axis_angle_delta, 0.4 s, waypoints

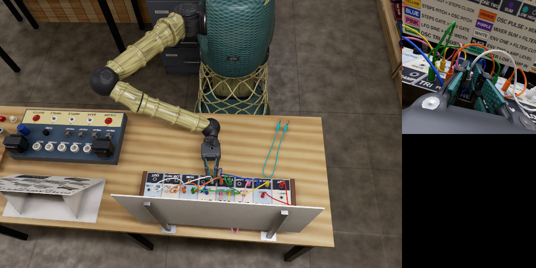R 793 -64 927, 100 9 0, 9 -100 0, 12. Base. Camera 1233 19 2160, -46 -10 -88, -8 99 -7

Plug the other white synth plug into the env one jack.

position: -0.8 -0.1 0.2; rotation: -0.08 0.99 -0.07 1.8; gripper: 2.7
base: 0.0 0.0 0.0
